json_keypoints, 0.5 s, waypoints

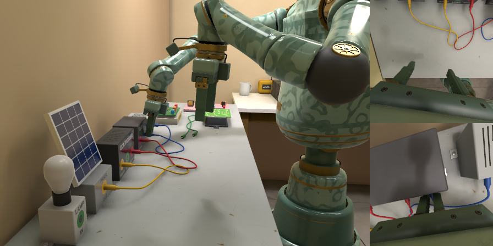R 579 -28 46, 20 0 -98, -2 -100 -1, 10. L 379 305 203, 6 -3 -100, -21 -98 1, 80. Base. Camera 365 1005 358, 8 -96 -26, -100 -9 1
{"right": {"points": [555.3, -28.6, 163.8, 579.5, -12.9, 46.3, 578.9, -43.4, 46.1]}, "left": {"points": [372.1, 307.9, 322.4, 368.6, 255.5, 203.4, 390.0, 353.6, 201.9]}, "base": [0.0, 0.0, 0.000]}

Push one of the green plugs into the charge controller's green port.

{"right": {"points": [552.5, -29.0, 164.6, 580.2, -5.8, 48.0, 579.6, -50.2, 47.5]}, "left": {"points": [374.6, 308.2, 321.4, 370.8, 255.8, 202.4, 392.3, 353.9, 200.9]}, "base": [0.4, 0.2, 0.000]}
